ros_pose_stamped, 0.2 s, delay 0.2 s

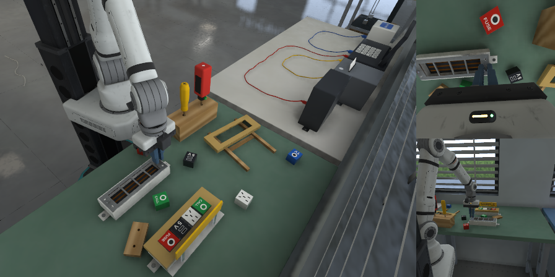R 396 -228 62, 0 1 -100, 23 97 1, 8. Camera 690 -591 631, -25 64 -72, 90 43 7
pose: {position: {x: 0.3964, y: -0.2281, z: 0.0624}, orientation: {x: -0.114, y: -0.993, z: -0.005, w: 0.002}}
gripper: {position: 0.0077}

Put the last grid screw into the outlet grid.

pose: {position: {x: 0.3965, y: -0.2281, z: 0.0563}, orientation: {x: -0.114, y: -0.993, z: -0.005, w: 0.001}}
gripper: {position: 0.0000}
